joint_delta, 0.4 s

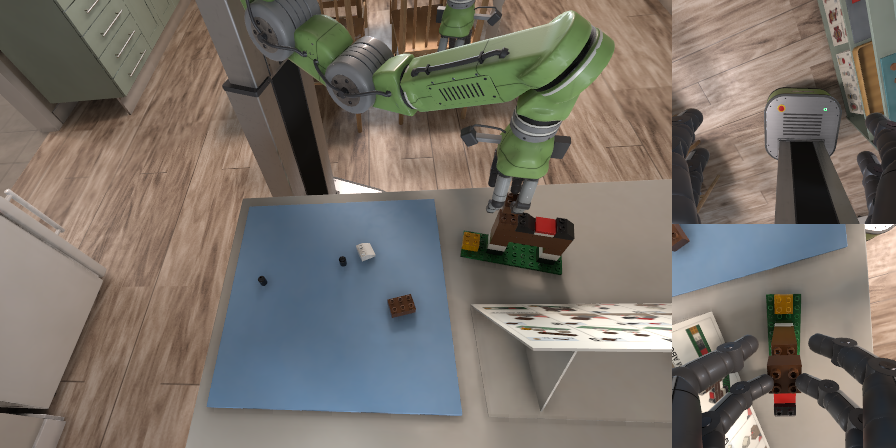R joints 12 17 41 60 106 164 -6, 566 -302 1043, 0 0 -100, -16 99 0, 40, tips 19 -28 147, 18 28 147, -18 18 145, -18 -17 145. L joints -15 -47 81 76 125 141 -129, 370 118 987, 0 0 -100, 0 -100 0, 126, tips 18 74 147, 18 -74 147, -18 -74 147, -18 74 147. Torso joints 819. Base. Camera 526 -744 1565, -33 46 -83, 90 42 -13

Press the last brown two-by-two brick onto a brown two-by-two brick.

R500506470526515485523501t500501500i500499500m500484493r500516493 B500500500
